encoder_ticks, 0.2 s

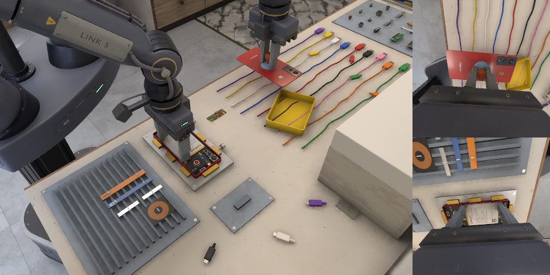R joints -14 45 7 97 -32 50 -19, 469 -64 832, -1 0 -100, -88 47 0, 75. L joints 11 48 19 68 -37 70 -100, 592 235 879, 0 0 -100, 89 -46 0, 18. Torso joints 463. Camera 738 -456 1372, -29 60 -75, 92 39 -5
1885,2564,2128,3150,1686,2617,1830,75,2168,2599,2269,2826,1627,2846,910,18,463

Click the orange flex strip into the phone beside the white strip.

1881,2567,2123,3155,1680,2608,1837,62,2167,2599,2269,2826,1627,2847,910,0,463
